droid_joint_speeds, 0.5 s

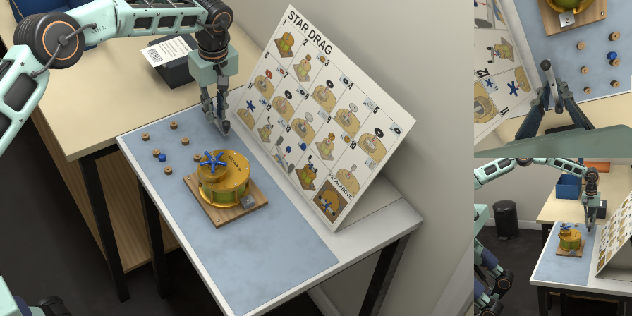R joints -29 64 -33 54 32 69 96, 672 169 835, 1 -1 -100, -100 8 -1, 17. Torso joints 310. Base. Camera 116 -679 1857, 38 52 -76, 81 -58 1

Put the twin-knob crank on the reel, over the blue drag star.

[-0.03, -0.56, -0.09, 0.64, -0.13, -0.05, -0.27, 0.91, 0.000, 0.000, 0.000, 0.000]
